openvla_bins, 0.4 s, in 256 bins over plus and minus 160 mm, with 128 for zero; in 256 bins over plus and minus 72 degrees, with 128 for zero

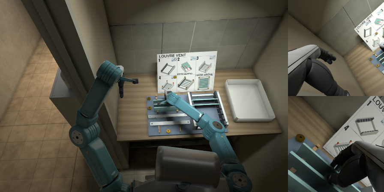R 162 28 1371, 3 51 86, -4 -86 51, 14, tips 15 32 124, 22 62 126, 4 61 125. L -101 -51 877, 4 57 82, 7 82 -57, 96, tips 15 12 123, 21 -106 124, 4 -106 125. Base. Camera 1216, -4 -57 -82

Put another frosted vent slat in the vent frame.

128 128 128 128 128 128 5 128 133 128 128 122 128 128 123 128 128 128 128 128 128 128 255 128 128 128 128 128 128 128 128 128 128 128 128
